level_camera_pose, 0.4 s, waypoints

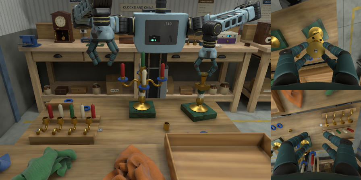R -121 207 728, 0 100 0, -99 0 14, 38, tips 18 -27 131, 19 27 131, -19 27 131, -19 -26 131. L 360 326 937, 1 100 1, 97 0 -24, 35, tips 19 25 131, 19 -27 131, -19 -24 130, -19 24 131. Base. Camera 574, 0 42 91, 100 -1 0
R470552432500600500401500514038t500500500i500500500m500500500r500500500 L590581484501600501597500476035t500500500i500500500m500500500r500500500 B500500500

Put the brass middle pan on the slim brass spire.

Ri500501500 L590582484500600501597500476021t500493499i500512497m500510498r500489497
